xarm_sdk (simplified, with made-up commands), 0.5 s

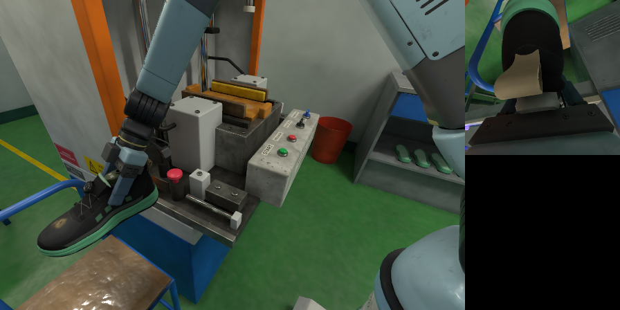R 787 192 811, 7 57 -82, -99 12 0, 62. Camera 346 310 1173, 50 -67 -55, -78 -62 5
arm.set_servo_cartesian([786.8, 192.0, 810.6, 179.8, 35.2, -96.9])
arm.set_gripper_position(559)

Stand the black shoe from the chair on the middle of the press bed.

arm.set_servo_cartesian([777.9, 104.3, 904.4, 179.5, 35.8, -107.2])
arm.set_gripper_position(468)
